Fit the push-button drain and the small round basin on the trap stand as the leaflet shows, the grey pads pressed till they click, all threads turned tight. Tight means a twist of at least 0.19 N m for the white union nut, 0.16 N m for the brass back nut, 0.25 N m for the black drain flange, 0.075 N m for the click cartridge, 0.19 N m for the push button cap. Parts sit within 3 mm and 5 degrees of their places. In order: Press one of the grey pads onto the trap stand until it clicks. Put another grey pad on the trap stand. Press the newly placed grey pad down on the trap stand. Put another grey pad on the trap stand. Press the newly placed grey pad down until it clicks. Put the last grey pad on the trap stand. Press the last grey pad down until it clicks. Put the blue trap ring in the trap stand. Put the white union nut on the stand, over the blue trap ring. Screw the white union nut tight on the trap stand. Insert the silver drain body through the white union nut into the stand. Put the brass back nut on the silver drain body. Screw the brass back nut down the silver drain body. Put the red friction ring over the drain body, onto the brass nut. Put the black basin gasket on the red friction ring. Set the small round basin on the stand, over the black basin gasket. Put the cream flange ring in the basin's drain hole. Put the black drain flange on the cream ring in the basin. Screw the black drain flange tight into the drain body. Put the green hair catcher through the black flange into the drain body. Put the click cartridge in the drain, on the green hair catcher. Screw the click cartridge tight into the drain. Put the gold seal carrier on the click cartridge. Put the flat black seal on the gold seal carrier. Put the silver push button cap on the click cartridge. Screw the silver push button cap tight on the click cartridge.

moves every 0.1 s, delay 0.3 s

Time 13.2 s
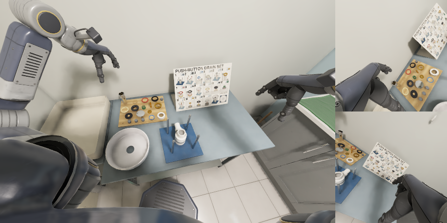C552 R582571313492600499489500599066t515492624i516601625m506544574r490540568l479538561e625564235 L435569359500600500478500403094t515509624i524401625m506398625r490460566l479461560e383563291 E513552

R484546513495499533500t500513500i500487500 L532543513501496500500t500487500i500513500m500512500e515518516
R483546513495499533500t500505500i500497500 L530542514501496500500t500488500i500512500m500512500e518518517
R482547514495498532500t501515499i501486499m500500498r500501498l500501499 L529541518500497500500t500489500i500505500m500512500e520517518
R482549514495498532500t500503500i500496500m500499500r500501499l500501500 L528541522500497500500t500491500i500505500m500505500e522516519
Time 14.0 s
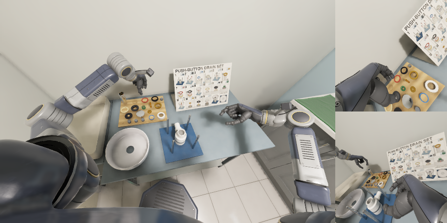C552 R564610325412545483481501598025t516519624i516574625m506543574r490540566l479540559e603610235 L463607375500600499487499401038t515480624i524427625m506425625r490460566l479461560e396578304 E513552

R496516501 L522536535501497500500t500495499i499503500m500503499r500500499l500500499e534510518
L522536536501497500500t500501500i500499500m501500500r500500501l501500500e536507518
R500499499 L522536535501497500500i500499500r500501500e540505518
L520535533501497499500r500500501e540505515
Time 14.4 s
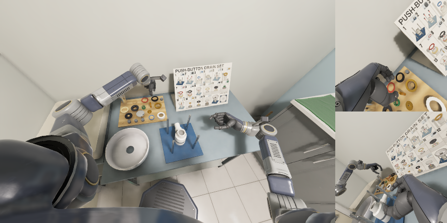C552 R559626329403513480479500598027t515517624i515576625m506544574r490541566l479539560e592619239 L474624389500600499492499400033t515477624i524430625m506429625r490460566l479461559e409583312 E513552

L516535527501497499500r500499500e537506510
L510528518r500499500
L504512508
hold
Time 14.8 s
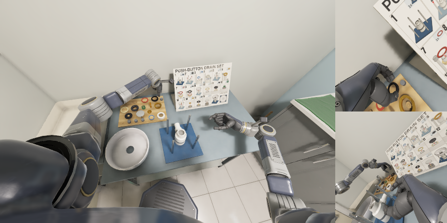C552 R558626329403514480480500598027t515517624i515576625m506544574r490541566l479539560e592619240 L483640404500600499496499400034t515478624i524429625m507429625r490460566l479461559e425586320 E513552

L498498499
hold
hold
hold
